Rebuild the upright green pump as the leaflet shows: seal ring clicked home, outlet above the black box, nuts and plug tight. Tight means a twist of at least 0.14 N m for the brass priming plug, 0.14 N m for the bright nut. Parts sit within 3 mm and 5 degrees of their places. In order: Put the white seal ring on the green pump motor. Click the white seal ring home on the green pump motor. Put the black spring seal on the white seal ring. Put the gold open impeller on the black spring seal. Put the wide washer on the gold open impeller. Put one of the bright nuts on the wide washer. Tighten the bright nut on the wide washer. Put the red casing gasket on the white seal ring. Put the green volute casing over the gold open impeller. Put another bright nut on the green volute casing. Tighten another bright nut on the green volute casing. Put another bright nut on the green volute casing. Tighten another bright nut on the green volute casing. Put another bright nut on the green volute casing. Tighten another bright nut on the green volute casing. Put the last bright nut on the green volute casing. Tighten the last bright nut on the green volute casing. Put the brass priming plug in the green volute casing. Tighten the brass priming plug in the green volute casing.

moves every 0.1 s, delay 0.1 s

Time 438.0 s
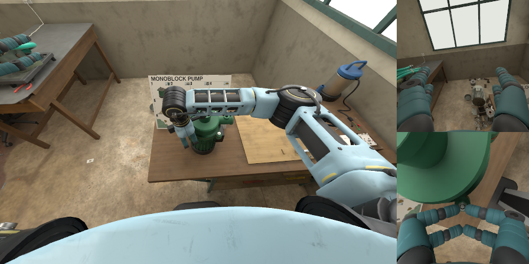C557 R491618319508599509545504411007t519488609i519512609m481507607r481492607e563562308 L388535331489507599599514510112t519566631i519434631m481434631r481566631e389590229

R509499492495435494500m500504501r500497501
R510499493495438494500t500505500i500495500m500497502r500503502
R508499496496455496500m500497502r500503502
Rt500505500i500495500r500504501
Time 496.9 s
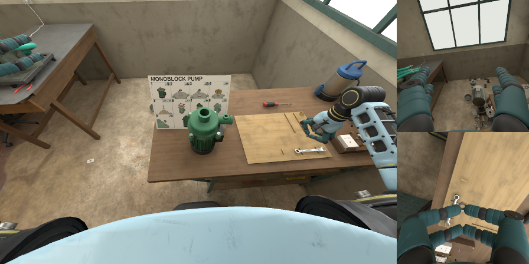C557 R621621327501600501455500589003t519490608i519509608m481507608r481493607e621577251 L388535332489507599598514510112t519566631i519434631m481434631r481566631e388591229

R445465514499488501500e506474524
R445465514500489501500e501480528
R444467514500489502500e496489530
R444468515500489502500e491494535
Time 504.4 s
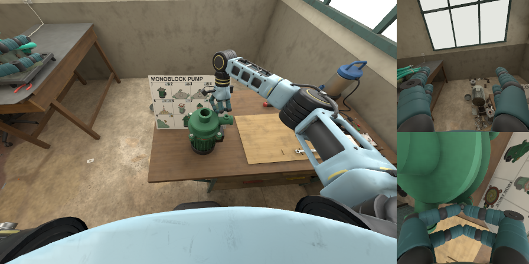C557 R526618353501595470467528590003t519490610i519509607m481506607r481493607e571564307 L388535331489507599599514510112t519566631i519434631m481434631r481566631e389591229

R498501504500463512500
R496502506500448516500t500499500i500501500m500503500r500497500
R494502506500441519500i500501501m500503501r500497501
R492502505500438519500m500503501
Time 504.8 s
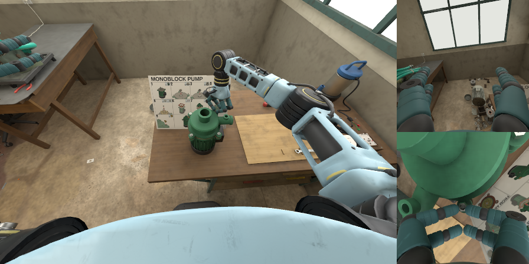C557 R525618355501595470427521565007t519487610i519511607m481509607r481490607e568563308 L388535331489507599599514510112t519566631i519434631m481434631r481566631e389591229

R492501504500440519500m500502501r500498501
R494500502500456514500i500501501m500502501r500498501
hold
R500500499500489503500m500501501r500499501
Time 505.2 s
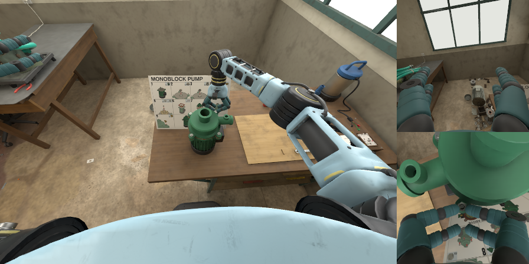C557 R523619356500595470402507519008t519488610i519512609m481511608r481488608e565563308 L388535331489507599599514510112t519566631i519434631m481434631r481566631e389591229

R501500499
hold
hold
hold
Rt500506499i500495500m500495500r500505500
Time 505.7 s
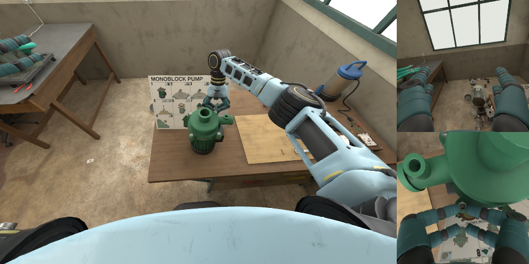C557 R523619356501595470401506516008t519488610i519512609m481512609r481488609e564563308 L388535331489507599599514510112t519566631i519434631m481434631r481566631e389591229

R501499498500501500500
Rt500500499m500495500r500505500
R501500498500503499500i500501500m500495500r500505500e501497500
R504500498501519494500t500507494i500490493m500492493r500509493e505498500
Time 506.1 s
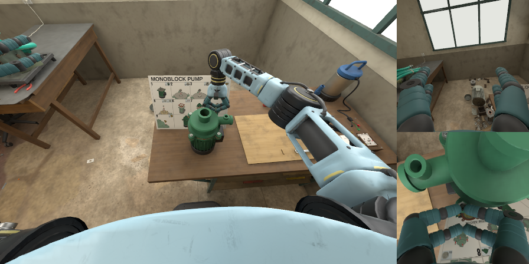C557 R523619356501595470402506516003t519490609i519509609m481507609r481493609e564563308 L388535331489507599599514510112t519566631i519434631m481434631r481566631e389591229

R507500497501537489500t500514489i500483484m500484483r500516483e508499500
R510499495501552484500t500518484i500478476m500479475r500520475
R510498493501559482500t500518483m500481478r500519478
R509498491500562481500
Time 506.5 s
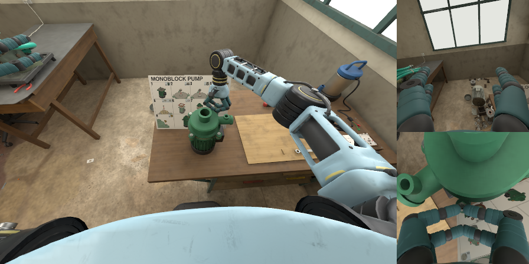C557 R525618355501595470421519559002t519489610i519508608m481505606r481495606e568562308 L388535331489507599599514510112t519566631i519434631m481434631r481566631e389591229

R507497491500559481500t500515487i500482483m500485485r500515485
R505498492500544486500t500506496i500493496m500494496r500506496
R503498495500522493500t500499500i500502501m500501500r500499500
R500500499500492502500t500497500i500503501m500502500r500498500
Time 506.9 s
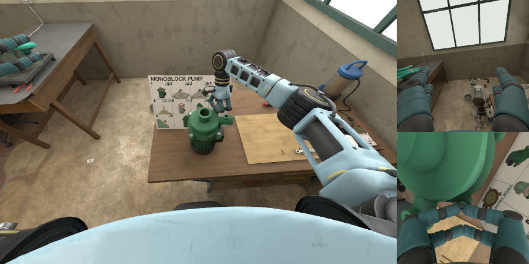C557 R526618353500595470463528588002t519489610i519508607m481505607r481495607e570564307 L388535331489507599599514510112t519566631i519434631m481434631r481566631e388591229

R498501503500466510500m500502499
R496502505500449516500t500499500r500499499e487496503
R494502506500441519500e486494503
R493501505500438520500
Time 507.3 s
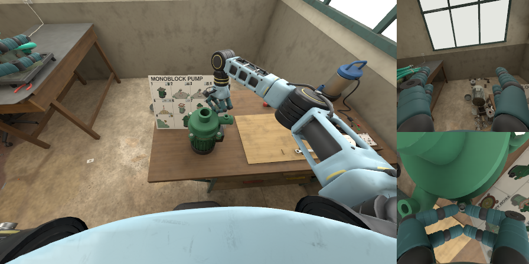C557 R525618355501595470427521565007t519487610i519511608m481508607r481492607e568563308 L388535331489507599599514510112t519566631i519434631m481434631r481566631e389591229

R492501503500440519500t500506499i500501501m500497502r500503502
R494500501500456514500
R497500500t500503499m500497502
Rt500503497i500495497m500497497r500503497
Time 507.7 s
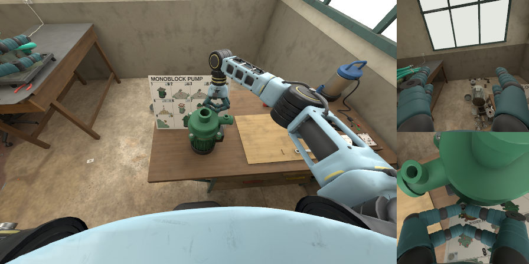C557 R523619356501595470402507519004t519491609i519511609m481507609r481493609e565562308 L388535331489507599599514510112t519566631i519434631m481434631r481566631e389591229

R500501500500500500500t500509492i500485489m500488488r500513488
R503500499500518494500t500514486i500479479m500481478r500520477
R506499498501537488500t500516484i500478477m500480477r500520477
R509499496501552484500t500517484r500520478
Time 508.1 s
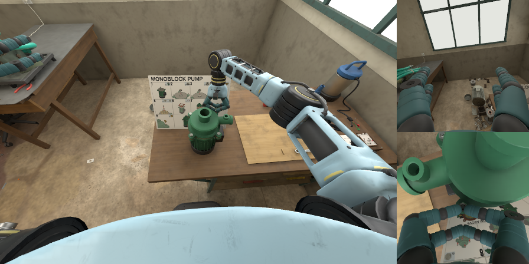C557 R523619356501595470405510531003t519490609i519509608m481505606r481496607e565563308 L388535331489507599599514510112t519566631i519434631m481434631r481566631e389591229

R509498494501560481500t500517483m500480479e513502498
R509498492501563480500e514500499
R507497491500561481500t500514487i500483484m500484485r500516484
R505497493500544486500t500505496i500494496m500494495r500506495
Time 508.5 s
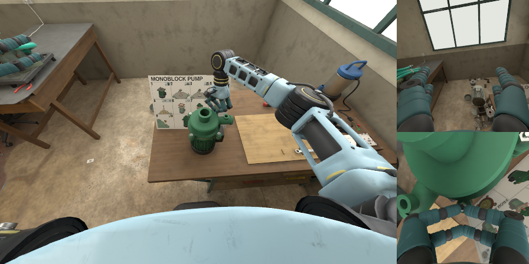C557 R525618354501595470440524576002t519490610i519509607m481505606r481496607e569563308 L388535331489507599599514510112t519566631i519434631m481434631r481566631e389591229

R503498495500523493500t500499500i500502501m500501500r500499500
R500499500500492502500t500497500i500504501m500503500r500497500
R498501503500466511500
R496502506500449516500t500499500i500502501m500503500r500496500
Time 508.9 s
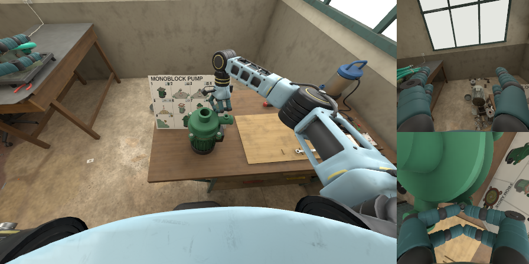C557 R526618353501595470459528587006t519488610i519511607m481507607r481493608e571563307 L388535331489507599599514510112t519566631i519434631m481434631r481566631e388591229

R494502506499441519500i500500501m500503501r500496501
R493501505500438519500i500500501m500503501
R492501503500440519500t500506499i500496501m500497502r500504501
R494501501500456514500i500496501r500504501
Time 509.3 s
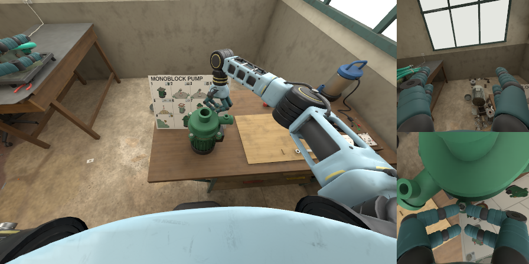C557 R524618355501595470412515544007t519488610i519512608m481510608r481489608e567563308 L388535331489507599599514510112t519566631i519434631m481434631r481566631e389591229

Rt500502500i500496501r500504501
Rt500501499i500499500m500499500r500500501
R501501499500500500500t500507493i500490492m500491492r500509492
R504501499501518494500t500514487i500482482m500483482r500517482e504496500
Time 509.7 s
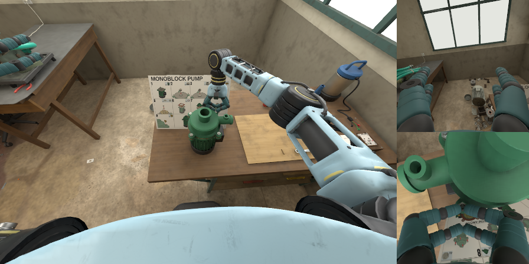C557 R523618356500595470402506516003t519490610i519509609m481507609r481493609e564563308 L388535331489507599599514510112t519566631i519434631m481434631r481566631e389591229

R507500497501537488500t500518483i500478475m500479476r500521475e507498500
R509499496501552483500m500481478r500520478e510498499
R510499494500560481500m500481479r500519479
R509498492501563481500t500518482m500481480
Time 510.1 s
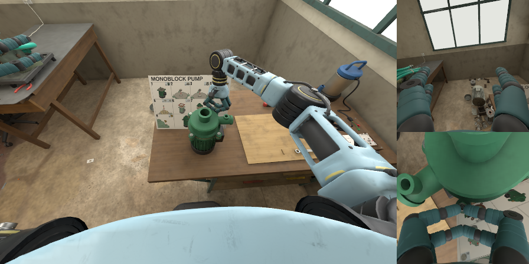C557 R525618355501595470421519558002t519490610i519508608m481504606r481495606e567562308 L388535331489507599599514510112t519566631i519434631m481434631r481566631e389591229

R508498491501560481500t500515487i500482483m500485485r500515485
R505498492501544486500t500506496i500493496m500494496r500506496
R503499495500522493500t500499500i500502501m500501500r500499500
R500500499500492503500t500497500i500504501m500503500r500497500
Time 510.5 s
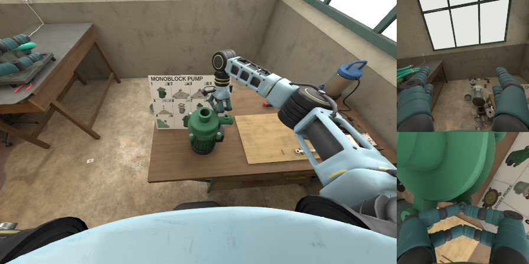C557 R526618353501595470465528589002t519489610i519508607m481505607r481494607e571563307 L388535331489507599599514510112t519566631i519434631m481434631r481566631e389591229

R498501503500466511500
R496501505500449516500t500498500
R494501506500441518500t500500499m500503500r500497500
R493502505499438519500t500501499i500500501m500503501r500497501
